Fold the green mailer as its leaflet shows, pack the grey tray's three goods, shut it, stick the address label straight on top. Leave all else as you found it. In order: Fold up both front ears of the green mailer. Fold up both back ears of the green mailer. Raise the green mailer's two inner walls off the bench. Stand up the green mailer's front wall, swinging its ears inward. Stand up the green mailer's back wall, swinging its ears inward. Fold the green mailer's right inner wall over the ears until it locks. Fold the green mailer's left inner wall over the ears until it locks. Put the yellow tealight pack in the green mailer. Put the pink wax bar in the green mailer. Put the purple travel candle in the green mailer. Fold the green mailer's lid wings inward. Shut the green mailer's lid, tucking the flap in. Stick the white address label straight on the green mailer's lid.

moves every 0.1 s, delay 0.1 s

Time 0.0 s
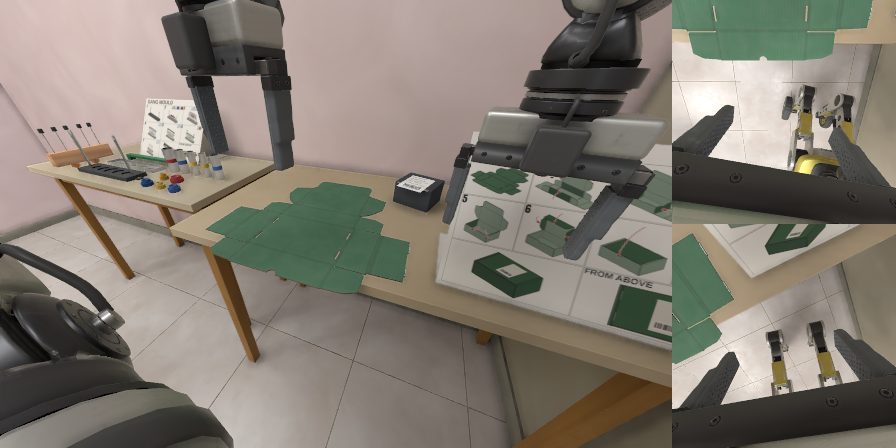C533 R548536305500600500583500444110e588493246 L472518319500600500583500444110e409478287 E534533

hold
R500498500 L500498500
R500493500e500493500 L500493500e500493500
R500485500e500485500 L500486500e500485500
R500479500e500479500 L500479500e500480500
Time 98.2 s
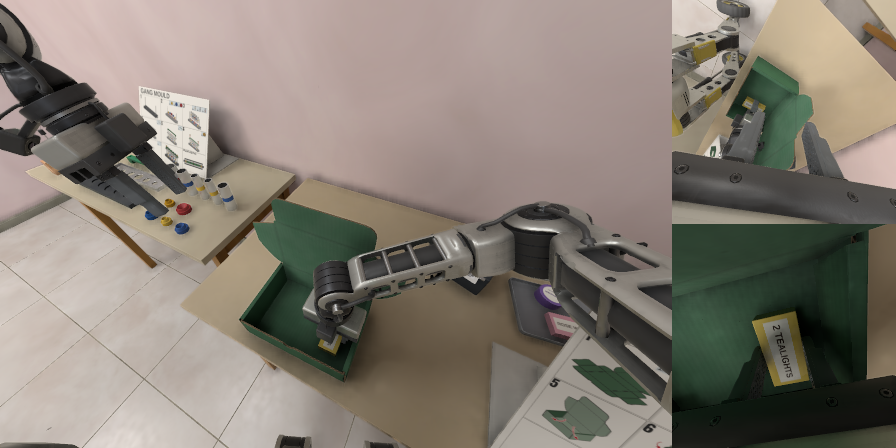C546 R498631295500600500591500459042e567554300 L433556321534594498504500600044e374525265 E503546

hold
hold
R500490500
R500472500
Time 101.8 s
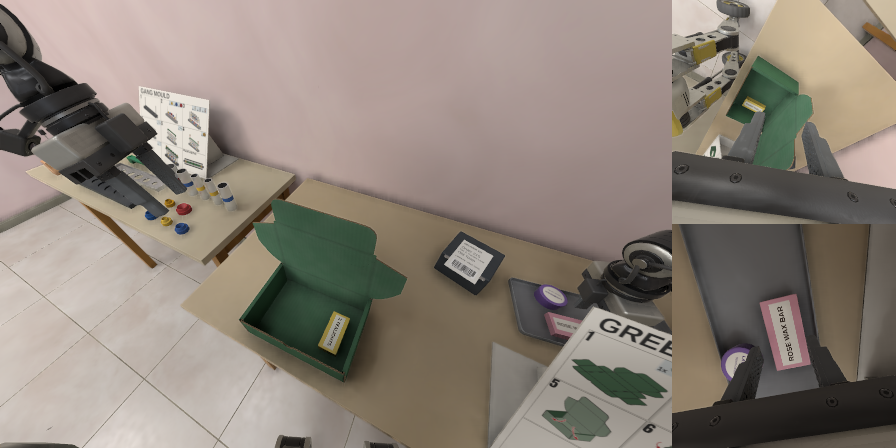C546 R632619298520598494471500404051e628532238 L433556321534594498504500600044e374525265 E503546

hold
hold
R502511498500500500505e500500503
R504523497e499502508
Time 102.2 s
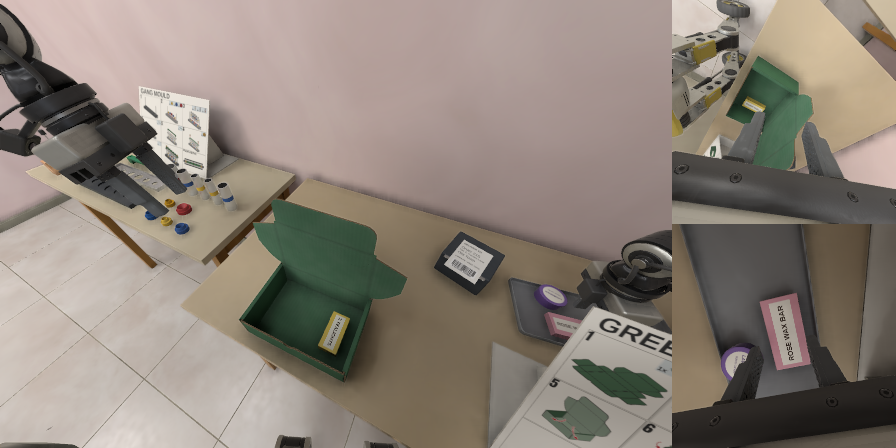C546 R632621298520598494471500404056e628532239 L433556321534594498504500600044e375525265 E503546

R506527497e499502510
R505525497
R503515498501499500500
hold
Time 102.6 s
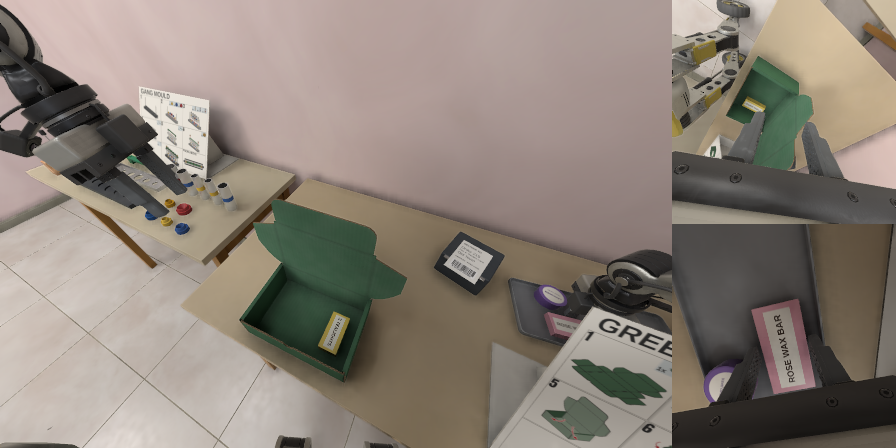C546 R634631297520598494471500404056e628534243 L433556321534594498504500600044e374525265 E503546

R500500500500500500500
hold
R500500500500500500495
hold
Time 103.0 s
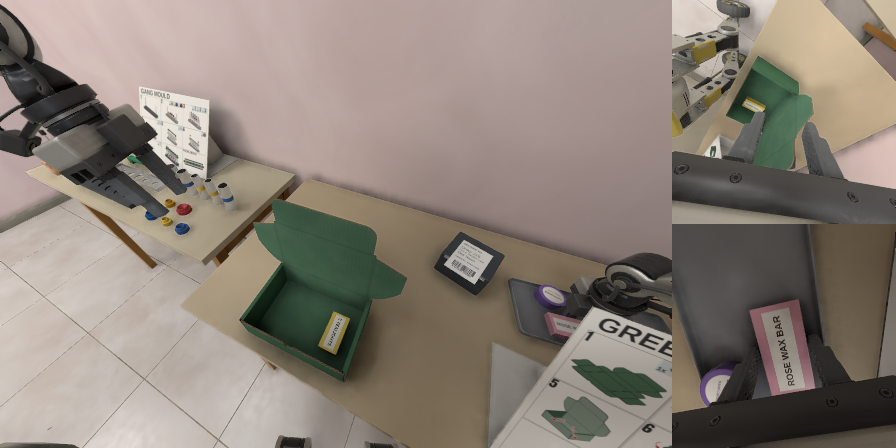C546 R634631297520598494471500404051e628534243 L433556321534594498504500600044e374525265 E503546

R500500500500500500495
hold
R500497500
R500482500
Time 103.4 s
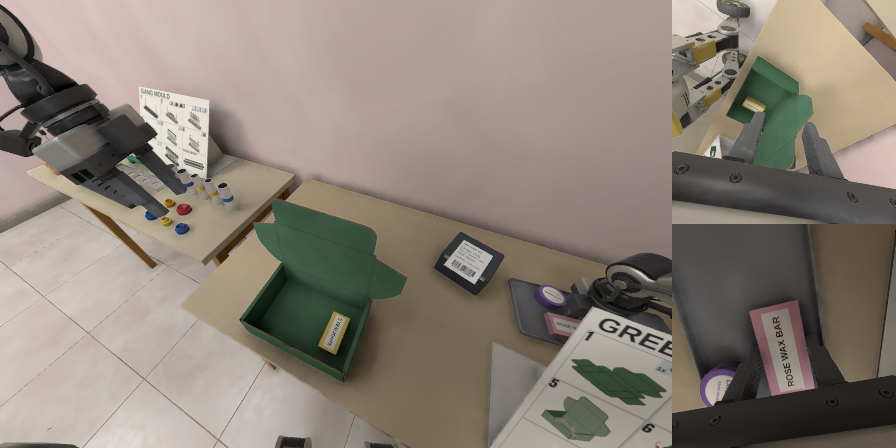C546 R634630297520598494471500404049e628534242 L433556321534594498504500600044e374525265 E503546

R499464501500500500495
R491455502500496501500
R481455504500492502500
R467466509499486504500
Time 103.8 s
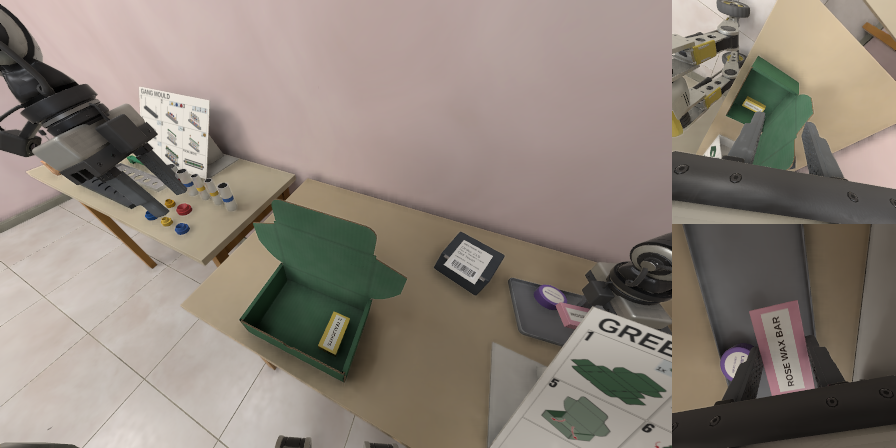C546 R630614298519598496477500403049e629530235 L433556321534594498504500600044e374525265 E503546

R454480512499480505500
R448488514499477506500
R447489514499477506500
R446489513499477506500
